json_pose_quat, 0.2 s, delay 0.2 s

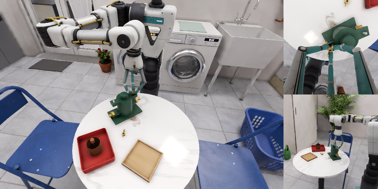R 384 -16 134, 0 0 -100, -9 -100 0, 11, tips 0 -12 199, 8 6 199, -12 7 200. Camera 911 156 594, -73 -18 -65, -27 96 4
{"arm": {"position": [0.384, -0.016, 0.134], "rotation": [0.001, -0.999, 0.044, 0.000], "gripper": 0.011, "thumb": [0.000, -0.012, 0.199], "index": [0.008, 0.006, 0.199], "middle": [-0.012, 0.007, 0.200]}}

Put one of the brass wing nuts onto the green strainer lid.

{"arm": {"position": [0.384, -0.017, 0.133], "rotation": [0.001, -0.974, 0.228, 0.000], "gripper": 0.000, "thumb": [-0.001, 0.001, 0.195], "index": [-0.003, 0.001, 0.195], "middle": [0.005, -0.006, 0.192]}}
